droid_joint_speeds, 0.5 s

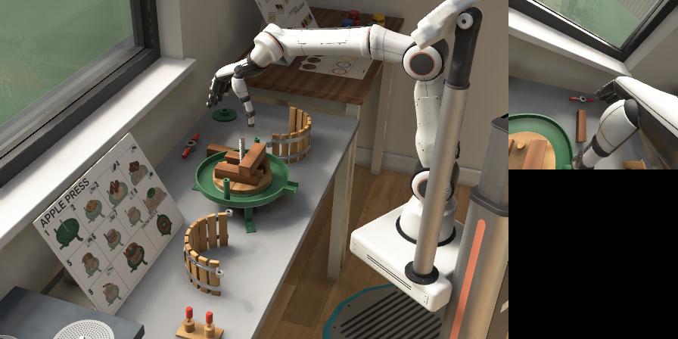R joints -30 6 94 -28 51 17, 614 300 206, 1 7 -100, 99 14 2, 136, tips 21 -21 172, 30 152 176, 5 154 175, -18 155 170, -39 150 144. Torso joints 316. Base. Camera -811 1271 1148, 67 -50 -56, -60 -80 0

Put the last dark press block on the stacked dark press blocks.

[0.33, 0.35, 0.02, 1.24, -0.42, -1.62, 0.00, 0.000, 0.000, 0.000, 0.000, 0.000, 0.000, 0.000, 0.000, 0.000, 0.000, 0.000, 0.000, 0.000, 0.000, 0.000, 0.000, 0.000, 0.000, 0.000]
